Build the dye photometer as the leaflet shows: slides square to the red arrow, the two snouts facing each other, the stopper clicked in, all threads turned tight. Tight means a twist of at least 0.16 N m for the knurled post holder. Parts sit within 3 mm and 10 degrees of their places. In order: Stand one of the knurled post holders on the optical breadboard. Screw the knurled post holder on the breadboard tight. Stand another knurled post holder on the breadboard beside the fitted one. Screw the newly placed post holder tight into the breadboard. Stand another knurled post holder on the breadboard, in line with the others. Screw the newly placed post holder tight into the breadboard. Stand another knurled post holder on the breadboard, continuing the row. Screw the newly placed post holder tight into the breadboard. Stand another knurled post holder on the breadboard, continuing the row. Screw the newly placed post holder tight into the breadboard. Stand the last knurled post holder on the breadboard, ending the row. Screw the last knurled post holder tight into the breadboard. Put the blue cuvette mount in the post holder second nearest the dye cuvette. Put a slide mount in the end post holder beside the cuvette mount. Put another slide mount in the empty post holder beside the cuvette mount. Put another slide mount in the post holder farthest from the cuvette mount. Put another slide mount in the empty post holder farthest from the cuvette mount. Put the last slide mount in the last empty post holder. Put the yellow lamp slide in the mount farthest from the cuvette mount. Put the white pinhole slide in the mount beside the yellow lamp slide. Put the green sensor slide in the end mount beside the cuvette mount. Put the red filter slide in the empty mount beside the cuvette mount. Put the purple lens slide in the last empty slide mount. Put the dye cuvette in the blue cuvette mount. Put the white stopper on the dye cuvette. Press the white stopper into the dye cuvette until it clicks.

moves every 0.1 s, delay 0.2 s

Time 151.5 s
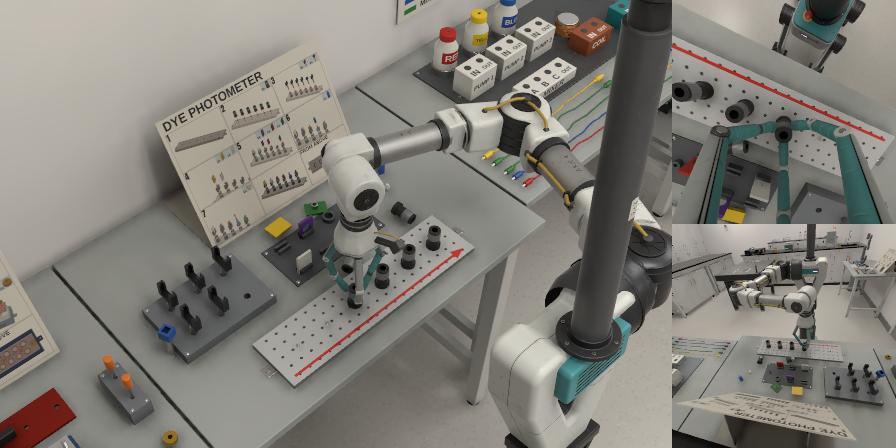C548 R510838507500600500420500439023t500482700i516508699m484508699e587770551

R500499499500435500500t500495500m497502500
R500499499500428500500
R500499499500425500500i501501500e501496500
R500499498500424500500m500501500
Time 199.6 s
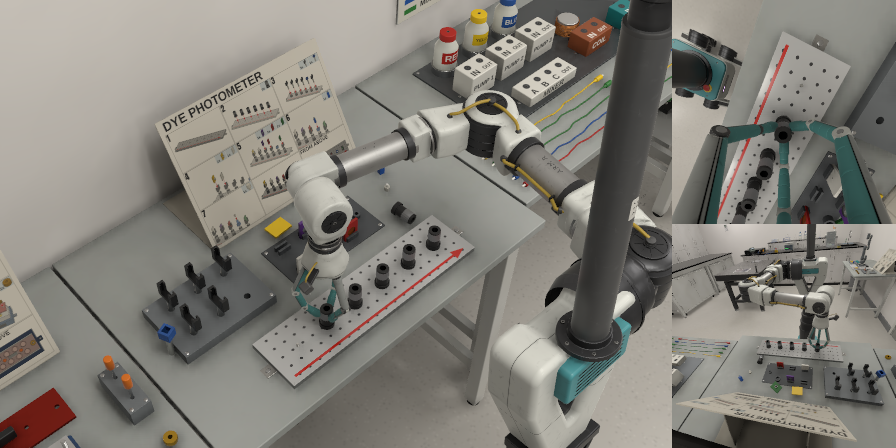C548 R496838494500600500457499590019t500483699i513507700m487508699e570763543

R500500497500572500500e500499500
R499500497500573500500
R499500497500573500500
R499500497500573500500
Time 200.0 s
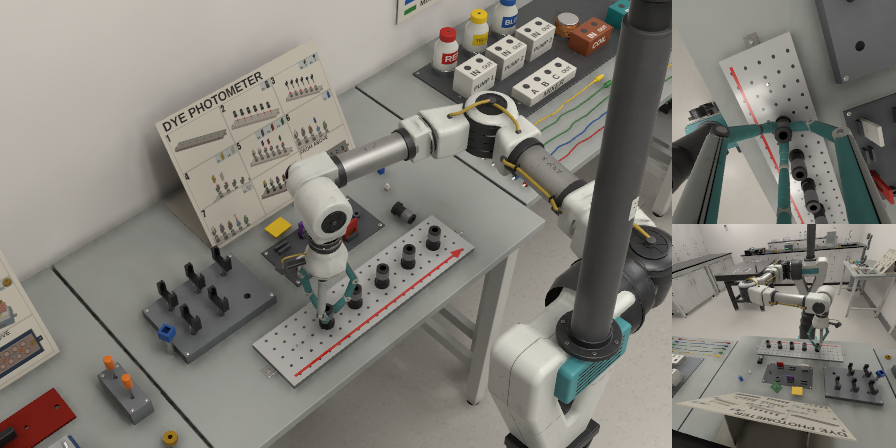C548 R496838494500600500533500594019t500483699i513507700m487508700e570763543

R499500497500573500500
R499500498500573500500m515486493
R499500498501573500500
R498500498501573500500
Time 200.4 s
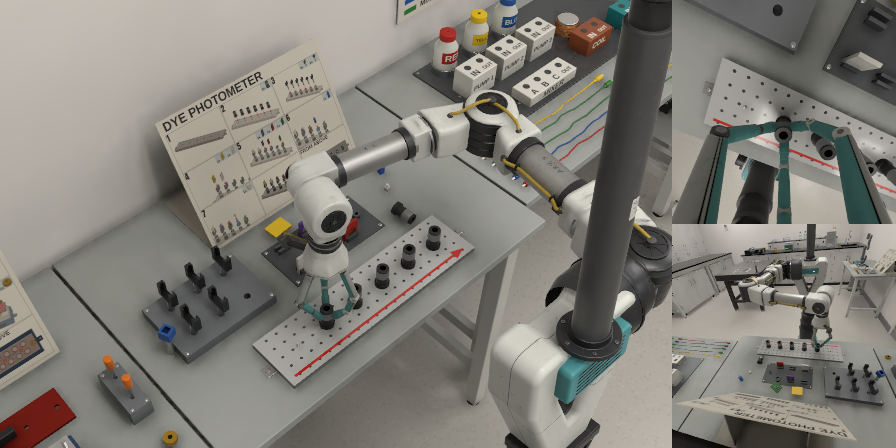C548 R496838494500600500590500543019t500484699i514507700m487508700e570763543

R498500498501573500500
R498500498500573500500e500499500
R498500499500572500500
R499500499500572500500
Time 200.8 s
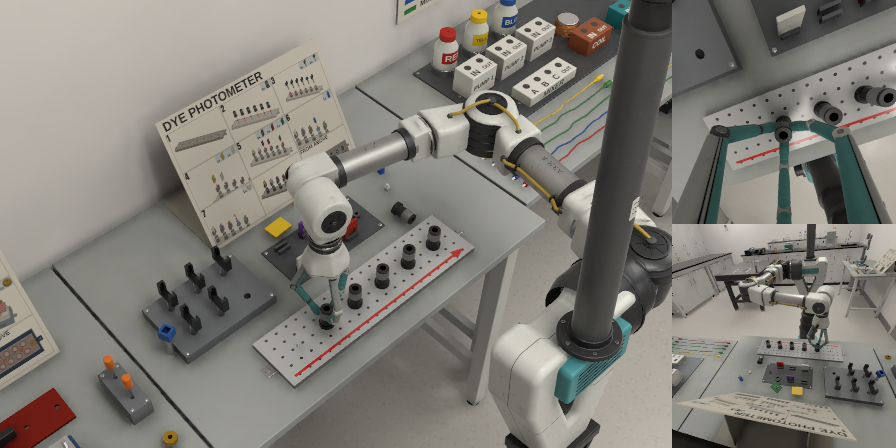C548 R496838494500600500594500467019t500483699i514507700m487508700e570763543

R499500499501573500500
R499500499501573500500
R499500499501573500500
R499500499500573500500i482489493m514485493
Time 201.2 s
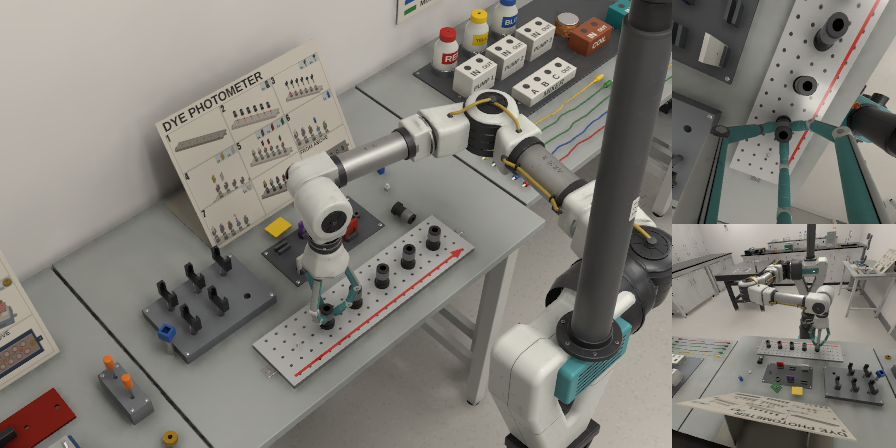C548 R496838494500600500544500410019t500483699i514507700m487508699e570762543

R499500500500573500500
R500500500500572500500
R500500500500569500500e502498501
R500500499500550500500
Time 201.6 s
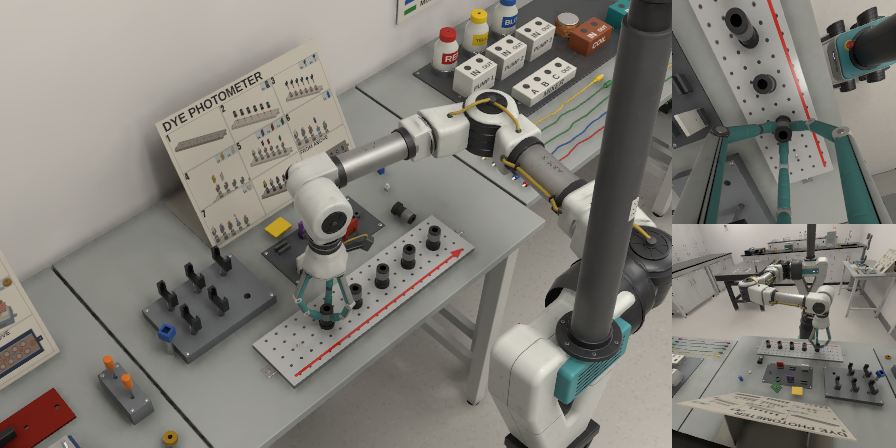C548 R496838494500600500467500406019t500483699i514507700m487507699e570762543

R500500499500529500500
hold
hold
hold
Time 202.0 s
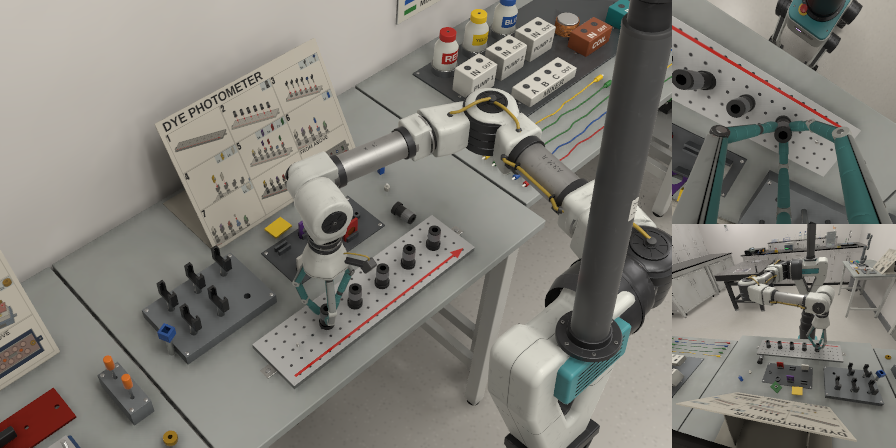C548 R496838494499600500424499435019t500483699i513507700m487507699e570761543

hold
Rt500510497i487492495m511490495
R500500499500498499500t500503499i496497499m504496499
R500500499500495499500t500499500i501500500m499500500
R500500499500489500500t500499500i501501500m499500500
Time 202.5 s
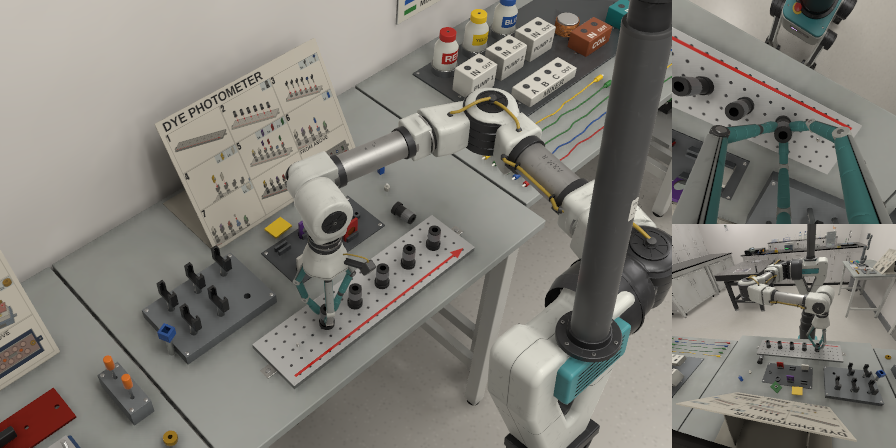C548 R496838494499600500423499436019t500483699i514507700m486507700e570761543

R501500499500471500500t500498500i501501500m498501500
R501499499500451500500t500498500i502501500m498501500
R500499499500435500500t500495500i506502500m494503500
R500499498500427500500t500497500i505502499
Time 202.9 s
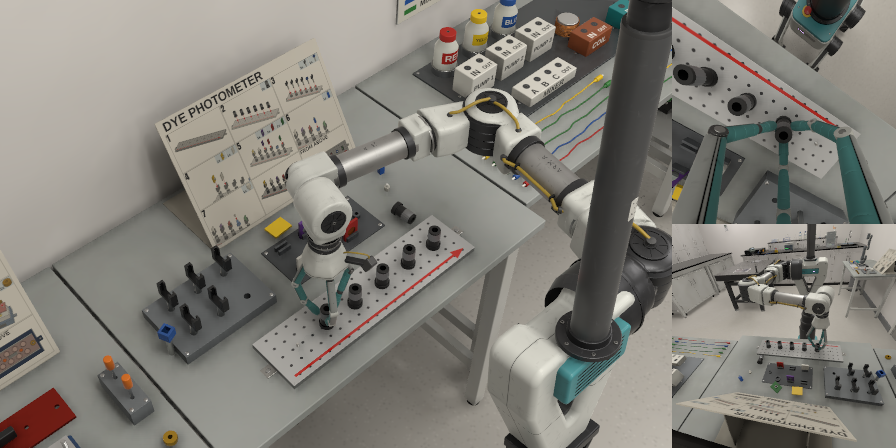C548 R496839494500600500441500419025t500480699i516509700m484508700e570762543

R500499498500424500500m497502499
R500499498500424500500m500501500
R500499499500424501500
R500499499500424501500
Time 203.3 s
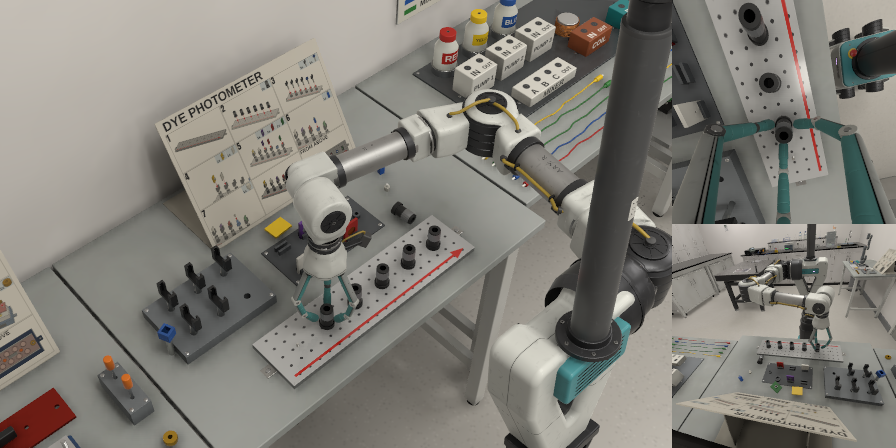C548 R496838494500600500517500401034t500477699i521511699m480511699e570762543

R500499499500423500500
R500499499500423500500
R499499498500423500500
R499499498500424500500e500499500
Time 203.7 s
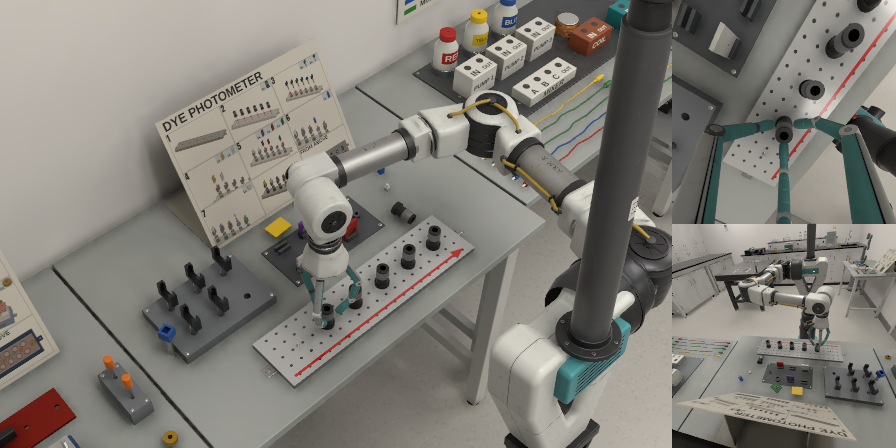C548 R496838494500600500584500446034t500477699i521511699m480511700e570763543

R500499498500424500500
R500499499500424500500
R500499499500423500500
R500499499499423500500
